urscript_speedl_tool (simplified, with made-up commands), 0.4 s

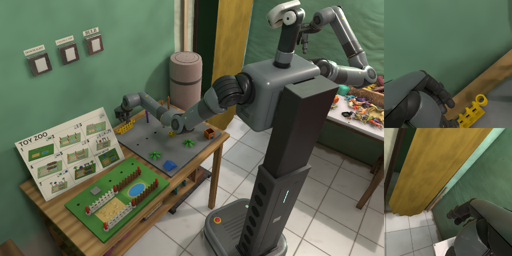R 616 622 1476, 1 100 0, -9 0 100, 96, tips 17 -13 122, 29 106 123, 6 107 125, -18 107 121. L -359 1015 1286, 0 100 0, 75 0 -66, 19, tips 17 -29 123, 25 -65 125, 6 -64 124, -13 -40 67. Base. Camera 1107, 2 64 77, 100 -3 0

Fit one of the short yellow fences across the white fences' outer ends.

right: speedl(in_tool([0.000, 0.000, 0.000, 0.00, 0.00, 0.00]), a=5)
right: rq_move(0)
right: set_thumb([0.000, 0.000, 0.000])
right: set_index([0.000, 0.000, 0.000])
right: set_middle([0.000, 0.000, 0.000])
right: set_ring([0.000, 0.000, 0.000])
left: speedl(in_tool([-0.002, 0.002, 0.057, 0.04, -0.02, -0.02]), a=5)
left: rq_move(229)
left: set_thumb([0.001, -0.020, -0.005])
left: set_index([-0.001, 0.016, -0.004])
left: set_middle([0.000, 0.009, -0.003])
left: set_ring([0.000, 0.000, -0.003])
set_base([0.000, 0.000, 0.000])
